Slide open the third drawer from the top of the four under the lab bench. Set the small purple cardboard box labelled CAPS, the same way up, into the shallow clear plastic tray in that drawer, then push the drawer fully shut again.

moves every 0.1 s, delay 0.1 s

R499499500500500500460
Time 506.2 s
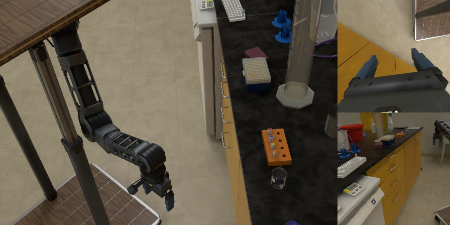C545 R470830467499600500426499568094e414800530

R503502506499500499460
R508507516497500497460
R514513527494499495460
R519518535492498493460
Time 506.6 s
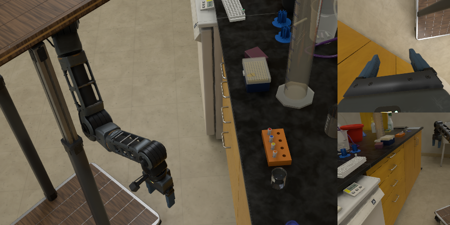C545 R474833473504600496426505567073e412804537

R521519540492497493460
R521519543492497492463
R520519543491497492500
R520519544491496492500
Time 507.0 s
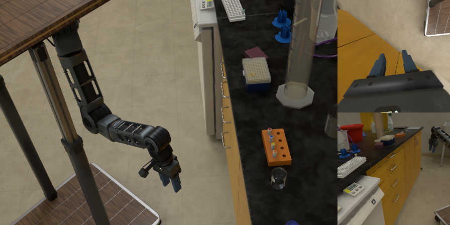C545 R483842492515597484425522562037e408813556

R519517545492495492500
R518516546492494491500
R517516546492493491500
R516515546493493491500
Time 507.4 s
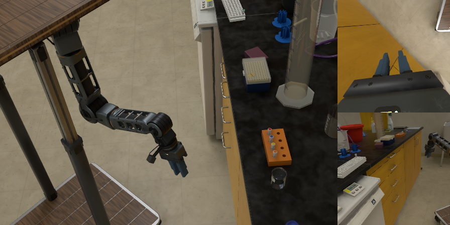C545 R490850512529592474424539552027e400817575

R515514547493492491500
R515513548493492491500
R515512549493491491500e481498540
R514512549493491491500e482497538
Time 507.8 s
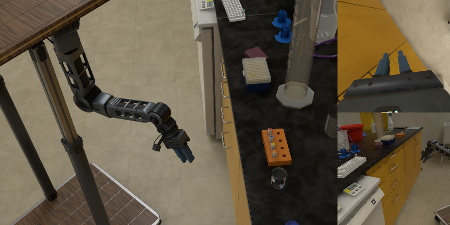C545 R496856533545584470424554538027e391818592

R514511550494491491500e481496534
R514511550495490490500e481495528
R514511550495490490500e481494524
R514510550496490490500e483494520
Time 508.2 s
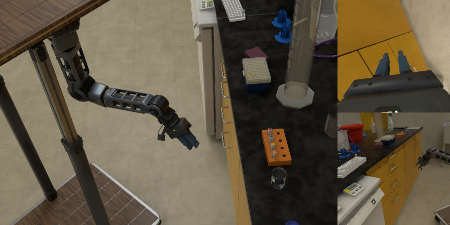C545 R502862555560574471429567522027e383816604

R514510550497490489500e486495516
R515510550497490488500e488496512
R516511550497491488500e492497508
R517511550498491488500e497498505
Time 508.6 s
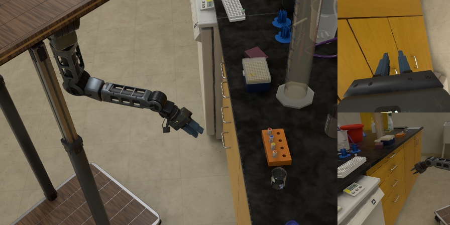C545 R509868580577560479440580508027e378814610

R518510549499491488500e501499504
R519510549499491488500e506500504
R520511548499491488500e513500506
R521511545499492488500
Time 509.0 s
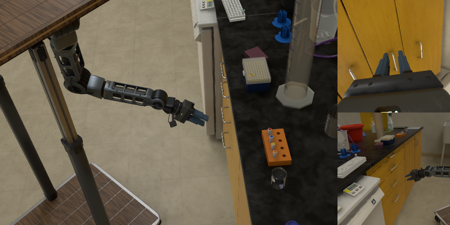C545 R516872599587547488453588501027e381814612

R520509534500494490500
R518507521500496493500
R512504509
R505501502500499499500
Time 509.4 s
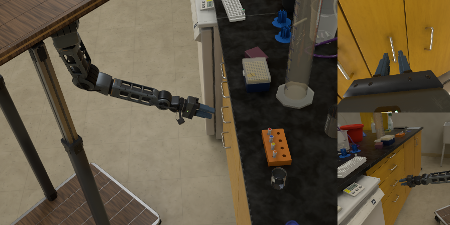C545 R523876610593537493463593498027e389813616

hold
hold
hold
hold
hold
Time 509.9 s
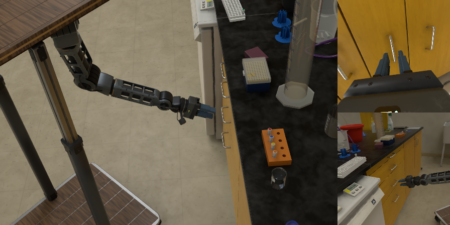C545 R524876610593537494463593498027e389813616

R499497499
hold
hold
R502499499
R513502498
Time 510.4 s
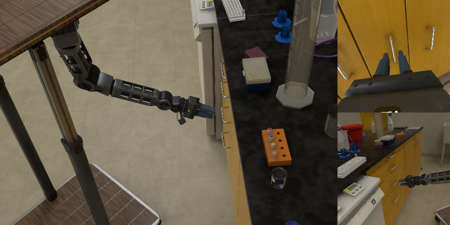C545 R524876610593537494463593498027e389813615

R523505496
R527508495
R526508497500500500490
R519505498
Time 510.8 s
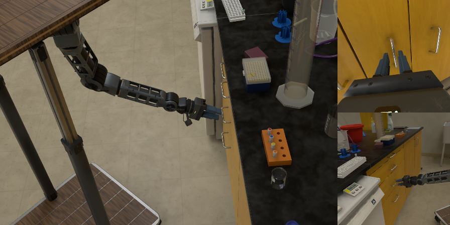C545 R533879609593537494463593498027e402813615

R510502499
hold
hold
hold
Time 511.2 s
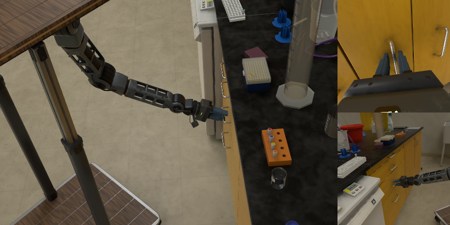C545 R537880609593537494463593498017e406812615

R500499499500500500483
hold
R500497499
hold
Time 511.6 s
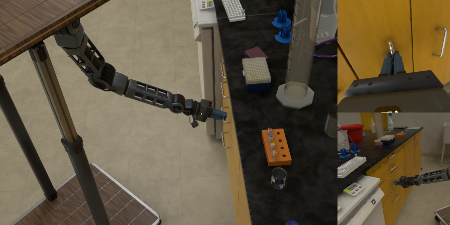C545 R537881609593537494463593498009e406812615

R498497499
R490497499
R479497499
R470497499
R467497499
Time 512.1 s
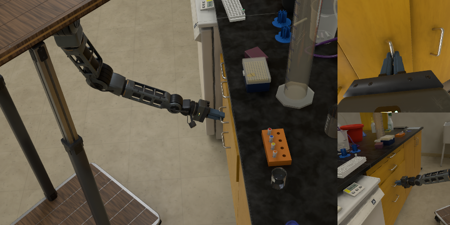C545 R531881609593537494462593498009e397813615

R466497499
R464497498
R461497498
R457497498
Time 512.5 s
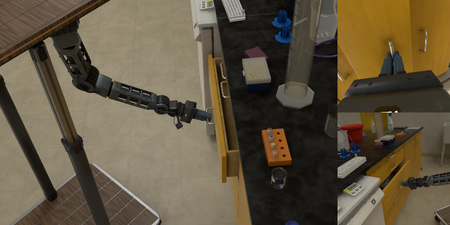C545 R515881608593537494462593498009e381813614

R453497497
R448497497
R447497496500500500500
R447497496
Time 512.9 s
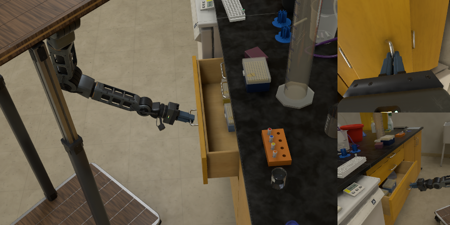C545 R494881607593537494462593498009e362809613

R448497495
R447497495
R447497495
R447497494
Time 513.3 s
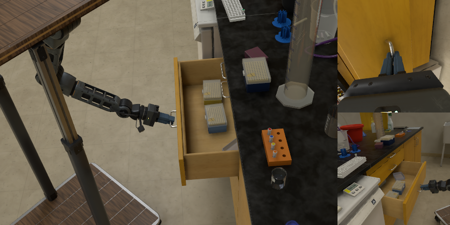C545 R471881606592538495462593498009e344802614

R447497494
R449497493
R454497493
R463497493
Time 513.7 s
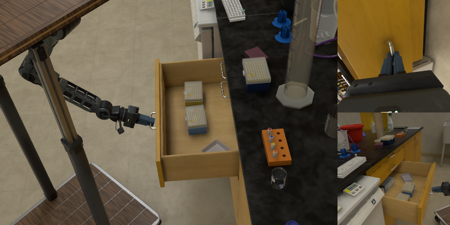C545 R449881605593538495462593498009e331793615

R474497493
R486497493
R494497493
hold
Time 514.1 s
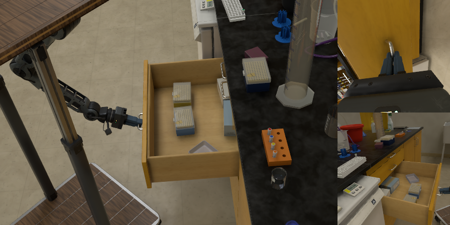C545 R439881605592538495462593498009e327790615

hold
R500499499500500500500
hold
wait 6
R500499499500500500518
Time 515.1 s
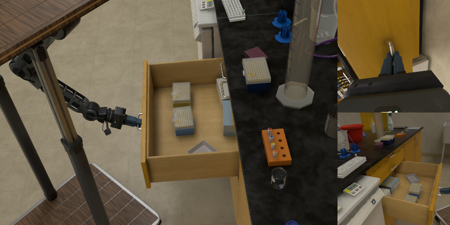C545 R439881605593538495462593498009e327790615

hold
hold
hold
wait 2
R499498500
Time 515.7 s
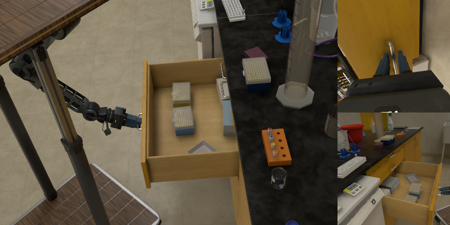C545 R439881604593538495462593498027e327790615

R492493499500501500500
R482486497500502500500
R478474497500504502500
R482461498500506504500
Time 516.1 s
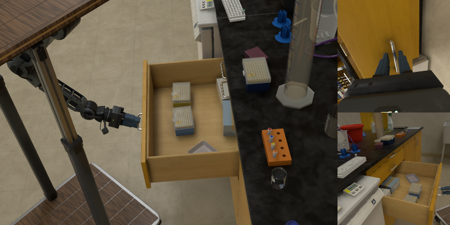C545 R434877604592538493462592498027e322783617

R491452499499508506500
R501449498499508506500
R511449497499507506500
R519451494500505507500
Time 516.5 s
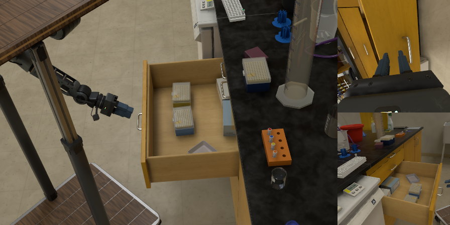C545 R432857603587546483454589502027e315768627

R527457492500502507500
R532463491500499506540
R536470490500497505540
R539475490501495504540e513541461
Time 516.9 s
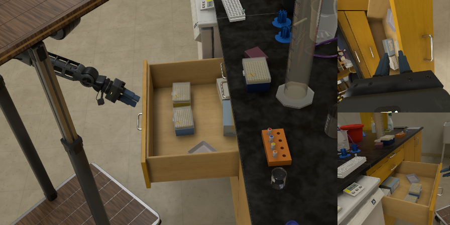C545 R444840601582554481445583502027e315774619

R543479490501492504540e523549455
R546480490500490504540e534554452
R547480491500490504540e545552457
R548479494500490504540e554548465
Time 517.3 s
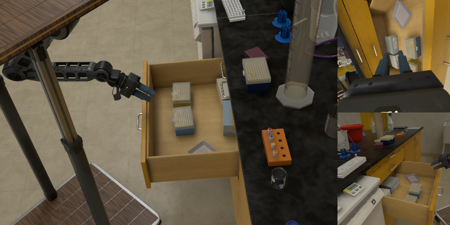C545 R463831597580559491440580495030e329796601

R548477497498490505540e562543475
R547475500496491505540
R544472506495494506540
R539470510493496507532
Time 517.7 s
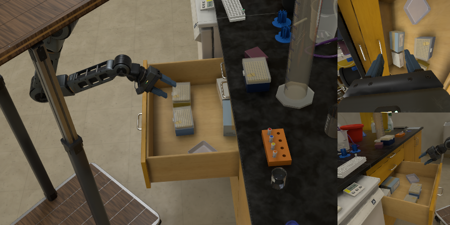C545 R484821597576565499436575484066e358813592

R533467514491498507500
R526467517490500507500
R520467520490503507500
R515468521489505507500
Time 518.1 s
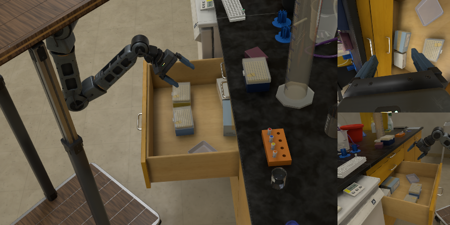C545 R499806606569572489428564472094e391818588

R510471519490505506500
R505478515493504505500
R502487509496502503500
hold
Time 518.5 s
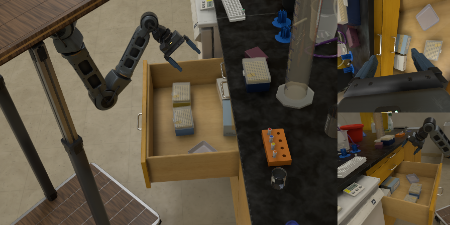C545 R502797612563574477423556469094e413816588

R499498500
R499499499500500500500
R500498499500500500490
R509496496497499499500
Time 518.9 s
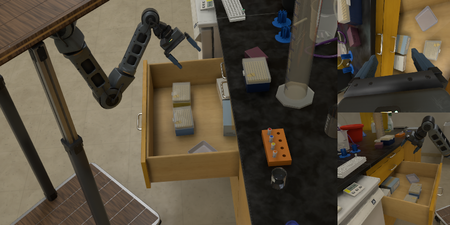C545 R502796613562574476423555469094e414815588

R522493493492497498500
R535489490487496498500
R545484488484496498500
R550481489485497500500e546483493
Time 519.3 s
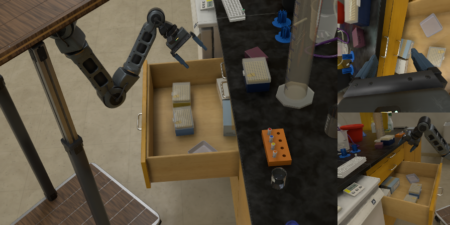C545 R513793610565569468425552458084e424812588

R550481492488499502500
R552482493491499501500
R552484494493499500500
R552486494494499499500
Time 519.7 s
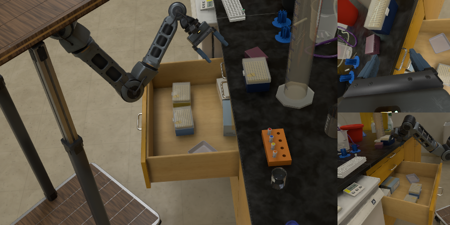C545 R536786607565563458426543448084e445802587

R553487494495499500500
R551490494497500503500
R548492494500501507500
R539495496503503511500
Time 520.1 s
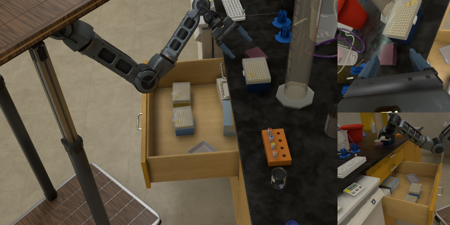C545 R559782605563562454424536446084e461789588

R528497497505505514500
R516499499506505516500
R507499499506505517500
R501499500506505517500
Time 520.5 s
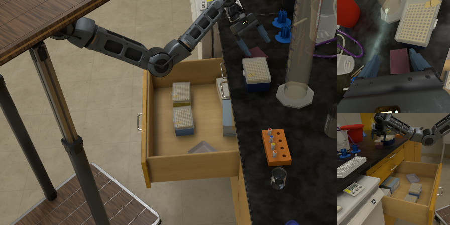C545 R570782604541579454413519455084e474773593

R497499500506506517500
R496500501505506515500
R496499501504505511500
R496498501502502506500
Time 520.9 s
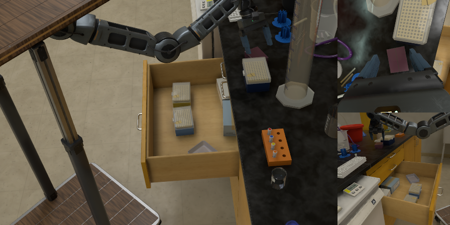C545 R569782604519588457407502463084e480762597

R497498500501501502500
hold
hold
R499498499
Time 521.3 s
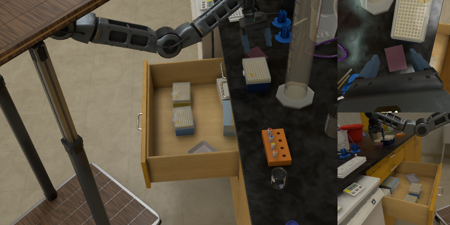C545 R569782604516589458407500464084e481761597

hold
R499500499500499500500
R499507499500497500500
R498515499500496500500
R498520499500496500500
R499521500500498500497
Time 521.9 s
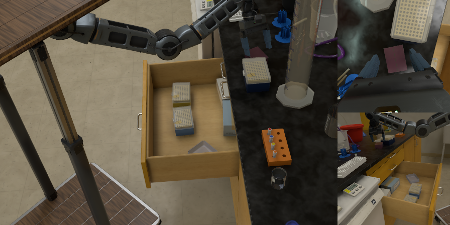C545 R569787604518589459408500460084e479765596

R499517500
R498511500
R499505499
R499500499500500500497
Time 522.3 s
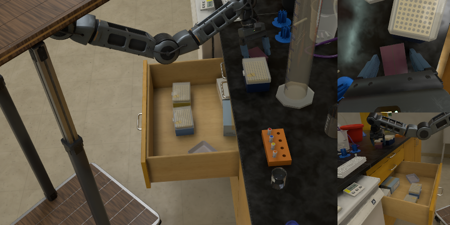C545 R569795604518589459409500459081e477767596

R499497500
R499497500500500500497
hold
R499498500500500500497
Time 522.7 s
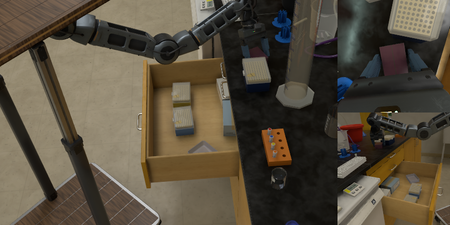C545 R569795604518589459409499459075e478767596

hold
R499498500500500499497
hold
R499498499500500500497
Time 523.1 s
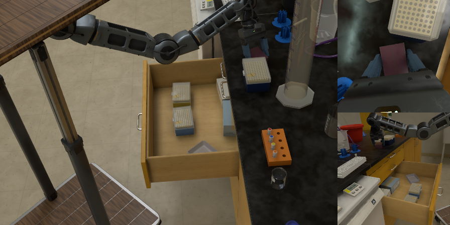C545 R569795604519589459409500459069e477767596

hold
R499498500500500500497
hold
R499498500500500500497
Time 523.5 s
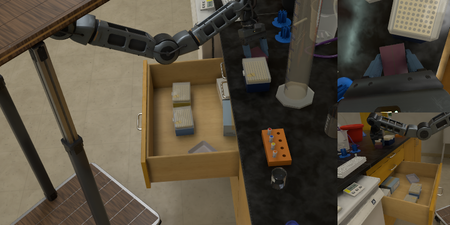C545 R569795604518589459409500459063e477767596

hold
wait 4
R498497500
hold
hold
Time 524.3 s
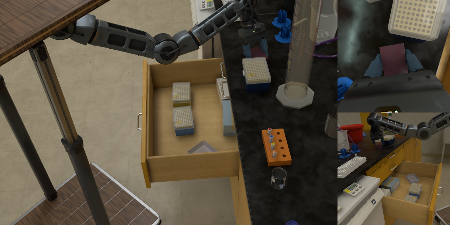C545 R568794604518589459409500459063e477767596

R499486500501498500500
R499475502501495499500
R499473503501490498500
R499480505501485498500
